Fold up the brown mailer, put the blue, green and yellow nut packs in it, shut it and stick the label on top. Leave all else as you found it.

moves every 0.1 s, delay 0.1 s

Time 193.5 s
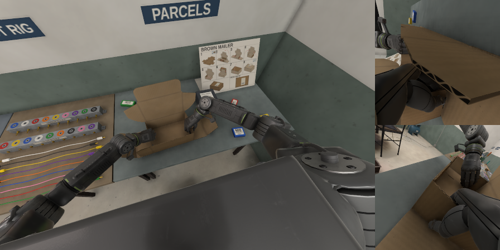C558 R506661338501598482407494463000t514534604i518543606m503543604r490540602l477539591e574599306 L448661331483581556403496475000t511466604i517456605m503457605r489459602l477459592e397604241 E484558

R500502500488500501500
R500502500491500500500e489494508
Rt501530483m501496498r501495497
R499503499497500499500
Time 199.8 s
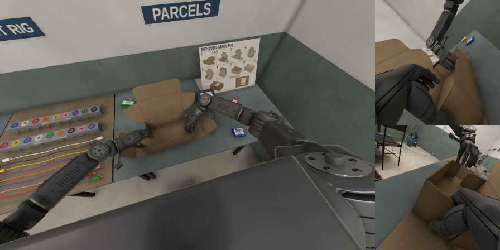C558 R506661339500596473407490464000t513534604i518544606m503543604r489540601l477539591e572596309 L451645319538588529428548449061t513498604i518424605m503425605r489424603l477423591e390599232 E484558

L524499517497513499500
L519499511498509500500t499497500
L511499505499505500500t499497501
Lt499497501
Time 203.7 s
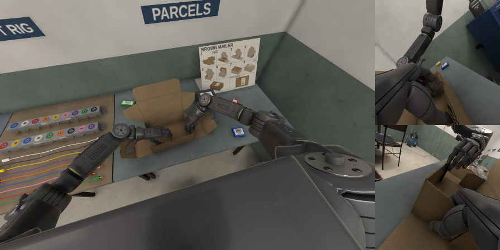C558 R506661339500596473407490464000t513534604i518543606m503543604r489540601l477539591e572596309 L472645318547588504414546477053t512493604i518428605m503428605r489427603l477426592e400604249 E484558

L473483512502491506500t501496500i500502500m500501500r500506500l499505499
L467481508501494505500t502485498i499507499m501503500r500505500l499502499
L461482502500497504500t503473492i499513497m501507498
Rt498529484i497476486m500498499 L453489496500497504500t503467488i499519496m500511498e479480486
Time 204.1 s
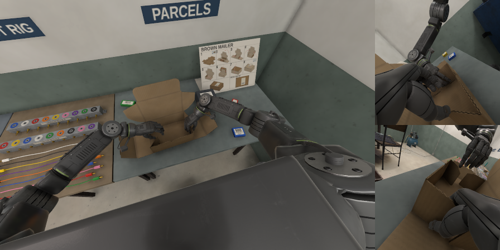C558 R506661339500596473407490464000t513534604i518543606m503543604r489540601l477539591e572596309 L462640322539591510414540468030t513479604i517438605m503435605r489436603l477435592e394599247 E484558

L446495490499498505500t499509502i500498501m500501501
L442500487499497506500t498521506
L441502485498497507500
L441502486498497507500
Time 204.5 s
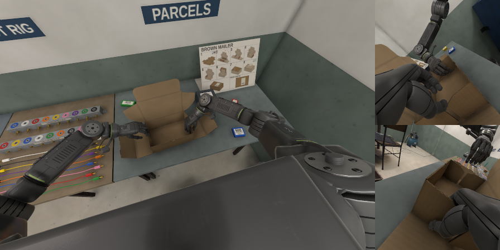C558 R506661339500596473407490464000t512534604i518543606m503543604r489541601l477539591e572596309 L444638320533594511413535465025t513478604i517441605m504439605r489437603l477436592e387593241 E484558

L441503486498497507500
L441506486499497507500
L445511487499497506500
L461527491499498505500e498498495
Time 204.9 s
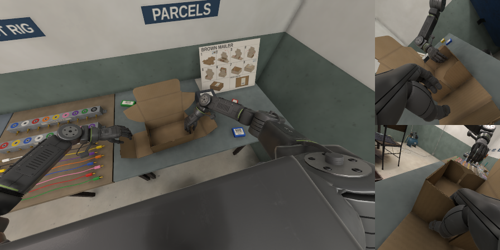C558 R506661339500596473407490464000t512534604i518543606m503543604r489541601l477539591e572597309 L424640315526596510412528462031t512483604i517439605m504438606r489437603l477436592e382587234 E484558

L479540497
L498541501
L509531503
L511516503
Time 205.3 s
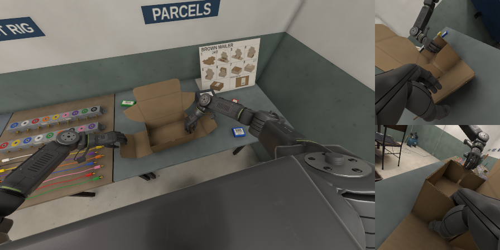C558 R506661339500596473407490464000t512534604i518543606m503543604r489541601l477539591e572596309 L416651314523597510412525460032t512483604i517439605m504438606r489438603l477436592e383588234 E484558

hold
hold
L501500500
hold
hold
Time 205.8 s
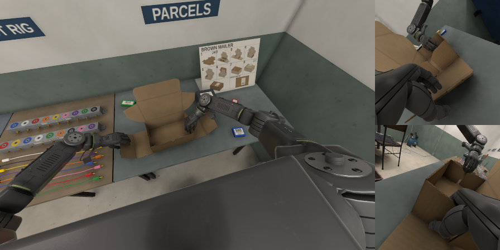C558 R506661339500596473407490464000t512534604i518543606m503543604r489541601l477539591e572596309 L418654315522597510412525460032t512483604i517439605m504438606r489438603l477436592e385591235 E484558

Lt500495500i500505500m500506500r500506500l500506500
hold
Lt500495500i500505500m500506500r500506499l500506500
Lt500496500i500505500m500506500r500506499l500505500
Lt500496500i500505500m500506500r500506500l500505500
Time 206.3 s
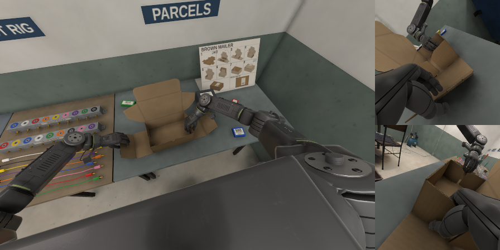C558 R506661339500596473407490464000t512534604i518543606m503543604r489541601l477539591e572596309 L418654315522597510412525460021t513478604i517444605m504445606r489444602l477442592e385591235 E484558

Li500506500m500506500l500505500
Lt500496500i500506500m500506500r500505500l500505500
Lt500496500i500506500m500506500r500506500l500505500
Lt500496500i500506500m500506499r500505500l500505500
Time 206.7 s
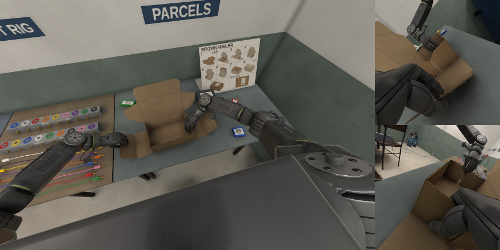C558 R506661339500596473407490464000t512534604i518543606m503543604r489541601l477539591e572596309 L418654315522597510412525460009t513474605i517452606m504452606r489452602l477449592e385591235 E484558

Rt499528484i497475485r501496499 Lt500501500i500506500m500501499r500505500l500505500
Lt501489497i500505498m500505498r500506500l500507500
Lt503477491i500510495m500507496r500503499
Lt504469485i499514492m500509495r501505498
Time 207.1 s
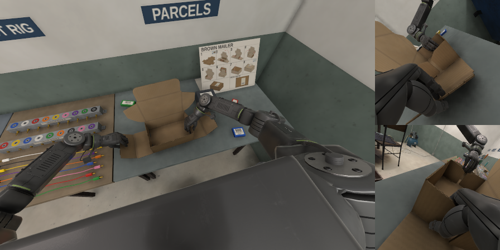C558 R506661339500596473407490464000t512534604i518543606m503543604r490541602l477539591e572596309 L419654315523597510412525461005t513472604i518455605m503453606r489454603l476457592e385591235 E484558

Lt503473487m501510495r501508497
Lt503478490i499515493m501512494r502508496
Lr502509496
hold
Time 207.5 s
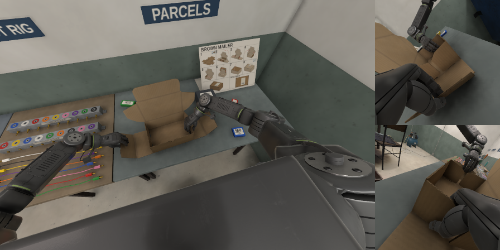C558 R506661339500596473407490464000t512534604i518543606m503543604r490541602l477539591e571596309 L419654315523597511411526461001t513468603i515455605m504453606r489454603l476458592e384591235 E484558

hold
Rt499528485r501495497 L500501499
L502497500498499502500
L505494501498499503500
L507491502498499503500
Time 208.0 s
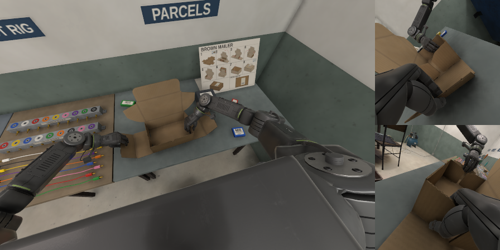C558 R506661339500596473407490464000t512534604i518543606m503543604r490540602l477539591e571596309 L419653315523597511411526461001t512468603i514456605m504453606r490454603l476458592e384591235 E484558

L509487503498499504500
L511483504498499504500t503478490m500508496
L516477506497499507500
L523470509495499512500i502511494m500506497r500506497l500502499
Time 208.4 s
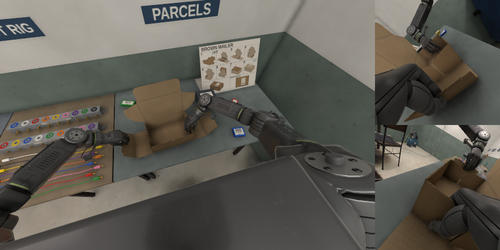C558 R506661339500596473407490464000t512533604i518543606m503543604r490541602l477539591e572596309 L422650316520598509411522460000t512468603i514458604m504456605r490456602l476458592e384589236 E484558

L531464512493500517500
L539462514493499520500i502510495m501504498
L546465516494499520500l501503499
L552469518496498518500t503476489i502509496
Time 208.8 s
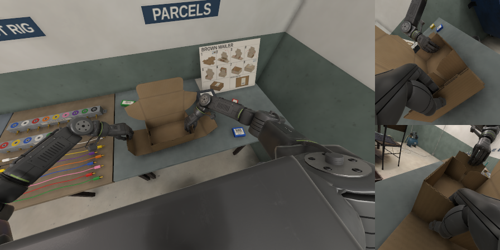C558 R506661339500596473407490464000t512533604i518543605m503543604r490541602l477539591e572596309 L430639319503600502408503460000t512469603i515459603m503458604r489457602l476456592e383584243 E484558

L555475520499499514500m500503499
L557483520501499510500i501507497m500502499l501506498
L548490517i499506498
L531495510i499505498
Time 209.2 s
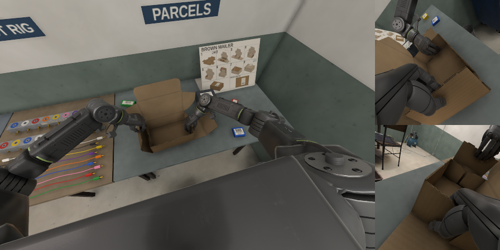C558 R506661339500596473407490464000t512533604i518543605m503543604r490541602l477539591e572596309 L447631325484599498410485460000t512469603i518459603m504458604r489457602l476454593e389585258 E484558

Li499506497l502507498
Rm501499500r501496498
L500501500
Lr502506497
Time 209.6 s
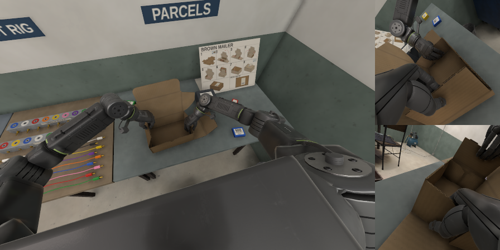C558 R506661339500596473407490464000t512533604i518543605m503543605r490541602l477539591e572596309 L454629327482598499410483460000t512469603i517459604m504457604r489456602l476454593e393586264 E484558

hold
Lt503482493i500504498m500501499r501505498l501504499
Lt501494498i500502499m500501500r500502499l501502499
Lt500501500i500499500m500499500r499500500l500499500
Lt500501500i500499500m500499500r499499500l500499500
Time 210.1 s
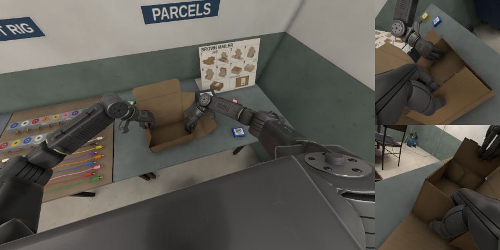C558 R506661339500596473407490464000t512533604i518543605m504543605r490541602l477539591e572596309 L454629327482598499410483460000t512470603i517459604m504457605r489456602l476453593e393586263 E484558

L500500500501499501500t500501500i500498500m500498500r500498500
Lt500501499i500497500m500497500r500497500l501500499
Lt500504500i500492501m500492500r500493500l501495499
Lt500511500i500486501m500487500r500485500l500482498
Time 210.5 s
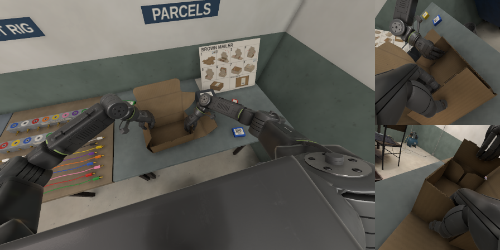C558 R506661339500596473407490464000t512533604i518543605m504544605r490541602l477539591e572596309 L454630327482598499410483459005t512474604i517457604m504455605r489454602l477452593e393586263 E484558

Lt500518500i500481501m500484500r500482500l500482498
Lt501523499i500480501m500482501r500481500l499483499
Lt501521499i500485501m500485501r501487499l501490500
Rt500528485 Lt501512499l501495500
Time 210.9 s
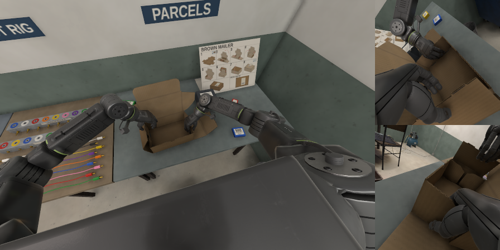C558 R506661339500596473407490464000t512533604i518543605m504544605r490541602l477539591e572596309 L454629327482598499411483459042t512492604i517437605m503438605r489435603l477433592e393586263 E484558

Lt500499501i500497500l500497500
Lt500493501r500499500
L500498498501500499500t500492501
L496488492505500494500t500494501
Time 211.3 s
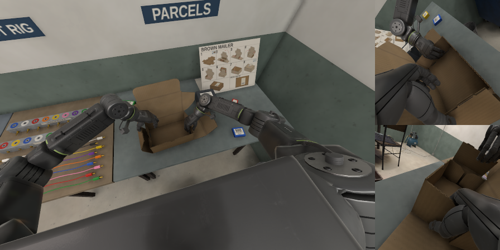C558 R506661339500596473407490464000t512533604i518543605m504543605r490541602l477539591e572596309 L454630327482598499411483459059t513500604i517429606m503428605r490428602l477426592e393586263 E484558

L490479485510501488500t500495501
L479476479514501484500t500498500
L467481475515500483500e465483439
L453492473513499484500
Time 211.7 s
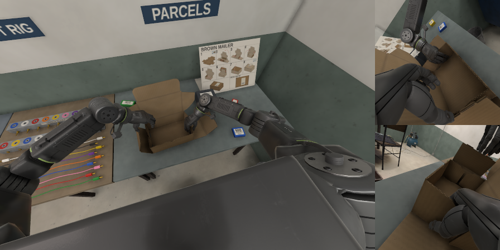C558 R506661339500596473407490464000t512533604i518543606m504543605r490541602l477539591e572596309 L451624324492599509409497458052t513494605i517429606m503428605r490428602l477426592e387585254 E484558

L444503472511498485500t500499500
L438510472509497486500
L436513473509496486500
L434514473509496487500
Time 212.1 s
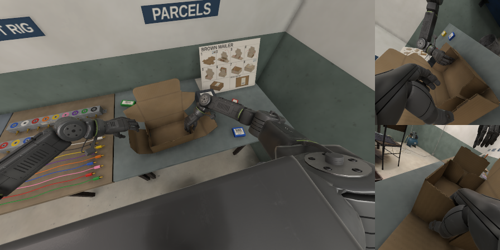C558 R506660339500596473407490464000t512533604i518543605m504544605r490541602l477539591e572596309 L435623315510597522411519458052t513493605i517429606m503428605r490428602l477426592e377577232 E484558

L438515475509496487500
L457525483507498488500
L479536493506501489500
L496546499504504490500
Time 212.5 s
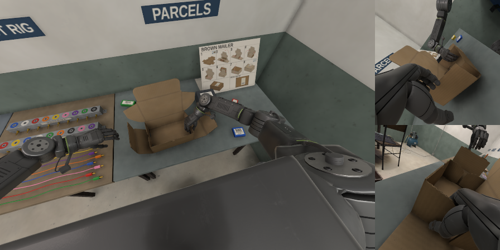C558 R506660339500596473407490464000t512533604i518543605m504544605r490541602l477539591e572596309 L415629308524592532417537457052t513493605i517429606m503428605r490428602l477426592e375571218 E484558

L506546502503505490500
L519532507503505490500e518538516
Rt501528485 L532516513503505490500e516531518
L542502518504505490500e515526520
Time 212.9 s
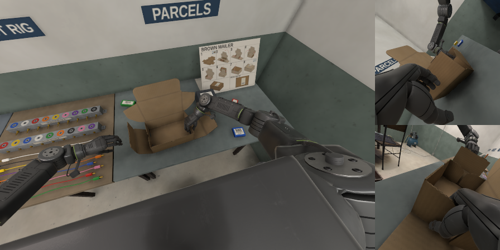C558 R506661339500596473407490464000t512533604i518543605m504544605r490541602l477539591e572596309 L416643308537586535421549463052t513493605i517429606m503428605r490428602l477426592e381585220 E484558

L546497520503505489500e515524520
L546493520502505490500e515521521
L545492520501505491500e514519523
L544492519499505493500i500499500e514516525
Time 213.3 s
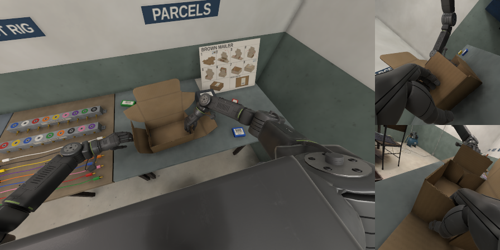C558 R506661339500596473407490464000t513533604i518543605m504544605r490541602l477539591e572596309 L430643314550579535426560470052t513493605i517429606m503428605r490428602l477426592e386593227 E484558

L544494519498505495500e514514527
L543496519497506497500e514511529
L540498518496506499500
L530502513494505505500
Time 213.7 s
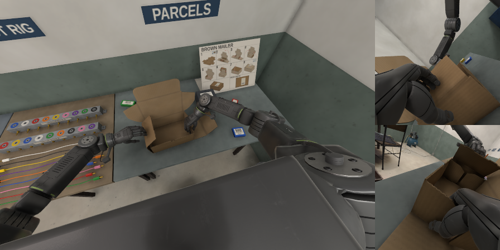C558 R506661339500596473407490464000t513533604i518543605m504544605r490541602l477539591e572596309 L447641321558576529428564473052t513493605i517429606m503428605r490428602l477426592e392599238 E484558

L520505508493503511500
L511507504492502515500
L508507503491501517500
L506508502491501518500
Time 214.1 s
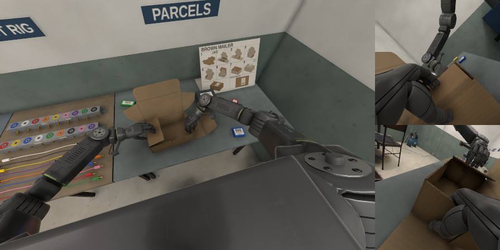C558 R506661339500596473407490464000t513533604i518543606m504544605r490541602l477539591e572596309 L453643324551583521422556472052t513493605i517428606m503428605r490428602l477426592e392597243 E484558

L506509502492501518500
L504511501492501518500
L503512501493501518500e498484523
L503513501493501519500
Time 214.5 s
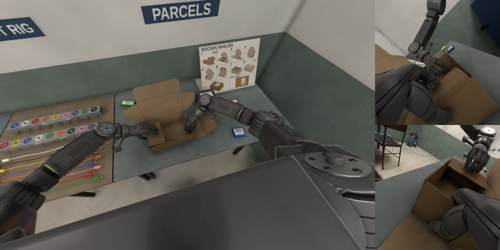C558 R506661339500596473407490464000t513533604i518543606m504544605r490541602l477539591e572596309 L454646324533594512412535469052t513493605i517428606m503428605r490428602l477426592e390592250 E484558

L503513501494500518500
L502509501496500513500m500501500
L500505500i500501500
hold
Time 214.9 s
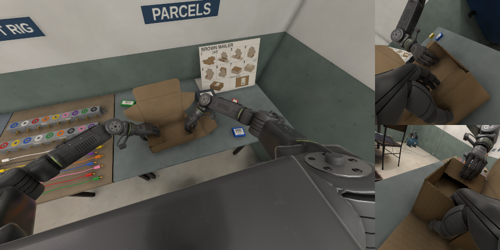C558 R506661339500596473407490464000t513533604i518543606m504544605r490541602l477539591e572596309 L454650324514599505407515467052t513493605i517428605m503428605r490428602l477426592e390588257 E484558

hold
hold
hold
hold
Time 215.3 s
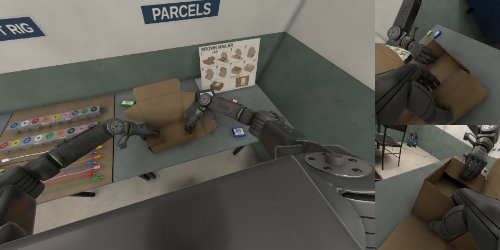C558 R506661339500596473407490464000t513533604i518543606m504544605r490541602l477539591e572596309 L454651324512599505406513467052t513493605i517428605m503428605r490428602l477426592e390587257 E484558

L499505497498500498500t500495500r500506500l500505500
L496509495496500495500t500489500i500499500r500511500l500511500
L494513493495500493500t500489500r500511500l500511500
L494514492495499493500t500499500i500502500m500502500r500501500l500500499
L495514492495499495500t500498500i500505500m500502500r500501500l500496500
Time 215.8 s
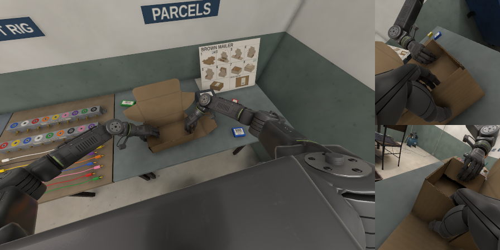C558 R506661339500596473407490464000t513533604i518543606m504544605r490541602l477539591e572596309 L453653323516599501407516467045t513486605i517428605m503428605r489433602l477436592e391589256 E484558

L496513493495500497500t500496499i500508500m500505500r500501500l500499500
L498513495495501502500r500501500
Rt502528486i497476486m500498499r500496498 L500512498495501506500t500493498i500506499m500506499l500505500
L501512499495501510500t500493499i500507499m500506499l500504500
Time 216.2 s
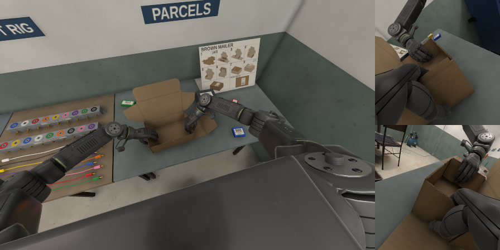C558 R506661339500596473407490464000t513533604i518543606m504544605r490541602l477539591e572596309 L452657321521598496408518466037t513482604i517433606m503432605r489433602l477434592e392592255 E484558

L501513499495501510500t500493499i500507499m500506499r500502500l500504500
L500512499496501508500t500494499i500507500m500505500
Lt500494499i500506500m500505500r500502500l500503500
Lt500494499i500506500m500504500l501503500
